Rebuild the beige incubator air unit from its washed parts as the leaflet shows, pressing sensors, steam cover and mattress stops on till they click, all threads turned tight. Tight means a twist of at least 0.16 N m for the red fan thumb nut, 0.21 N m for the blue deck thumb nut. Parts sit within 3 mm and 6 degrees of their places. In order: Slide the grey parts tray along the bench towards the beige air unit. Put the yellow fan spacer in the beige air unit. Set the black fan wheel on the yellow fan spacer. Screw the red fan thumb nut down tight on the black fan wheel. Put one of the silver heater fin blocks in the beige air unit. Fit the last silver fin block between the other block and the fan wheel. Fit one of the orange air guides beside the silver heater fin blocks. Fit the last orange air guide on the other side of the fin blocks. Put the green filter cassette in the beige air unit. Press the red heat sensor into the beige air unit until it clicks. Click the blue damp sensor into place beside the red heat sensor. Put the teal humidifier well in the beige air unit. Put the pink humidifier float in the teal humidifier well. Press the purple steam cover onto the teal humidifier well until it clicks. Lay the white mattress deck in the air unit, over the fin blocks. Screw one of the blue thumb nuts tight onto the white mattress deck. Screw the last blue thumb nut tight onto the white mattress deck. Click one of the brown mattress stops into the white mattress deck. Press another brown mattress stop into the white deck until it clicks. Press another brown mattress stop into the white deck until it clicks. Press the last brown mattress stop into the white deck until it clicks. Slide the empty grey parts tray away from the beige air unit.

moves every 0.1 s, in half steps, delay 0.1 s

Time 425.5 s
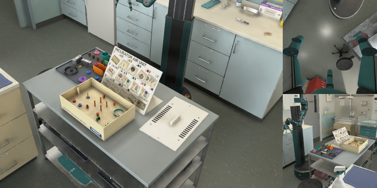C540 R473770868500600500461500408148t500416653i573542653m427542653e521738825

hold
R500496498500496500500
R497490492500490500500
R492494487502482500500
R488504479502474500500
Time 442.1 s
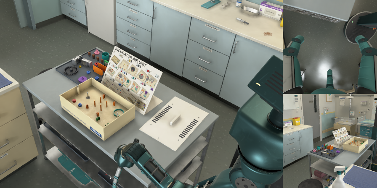C540 R489785451496600506552507415148t500416653i573542653m427542653e552751398

hold
B504500496
B508500490
B514500482
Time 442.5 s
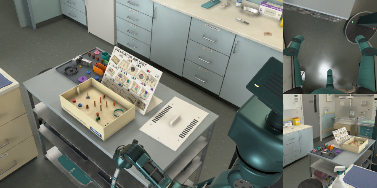C540 R489785450496600506551507414148t500416653i573542653m427542653e550751395

B519500474
B524500466
R498502498 B529499458
B534499451
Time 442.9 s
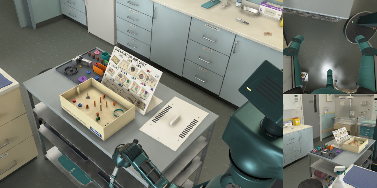C540 R488785452497600506545507411148t500416653i573542653m427542653e546751393

R502500502500502500500 B539498446
B543498440
R498500498 B547497434
B550497430
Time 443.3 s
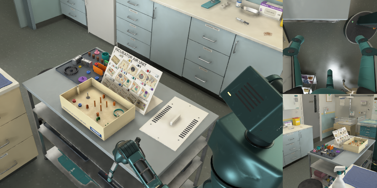C540 R488785458498600507527507404148t500416653i573542653m427542653e533751389

B554496426
B556496422
B559495418
R500500502 B562495415
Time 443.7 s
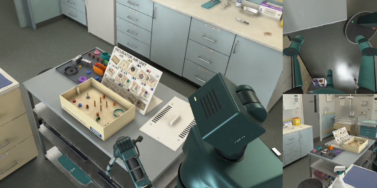C540 R488785463499600507509507401148t500416653i573542653m427542653e522751388

B564495413
B564494413
B565494411
B566494411
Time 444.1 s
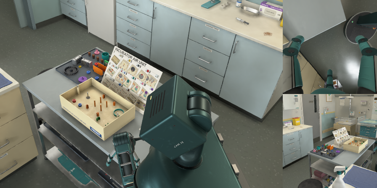C540 R490785470501600507483507402148t500416653i573542653m427542653e505751389

B566494413
B565494412
B564494414
B563494416
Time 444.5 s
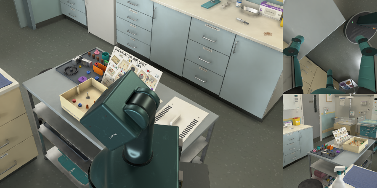C540 R494785477503600507459507409148t500416653i573542653m427542653e487751394

B561495419
B559495422
B556495425
B553495428
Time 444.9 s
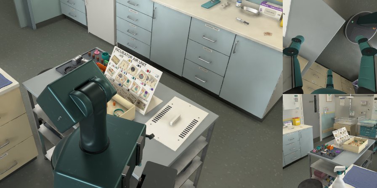C540 R499785482504600506439507421148t500416653i573542653m427542653e472751404

B550496434
B546496440
B542497445
R500500500 B537497451
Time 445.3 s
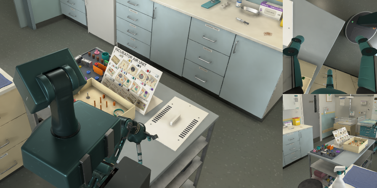C540 R504785485505600505425507435148t500416653i573542653m427542653e462751414

B533498458
R502500500 B529498464
B524498473
R500500500 B519499479
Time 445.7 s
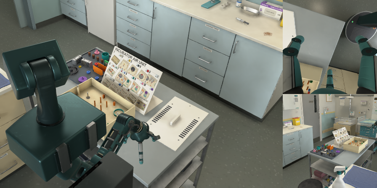C540 R508785487506600504416507446148t500416653i573542653m427542653e456751423

B513499487
B507499492
B503499496
B505499498
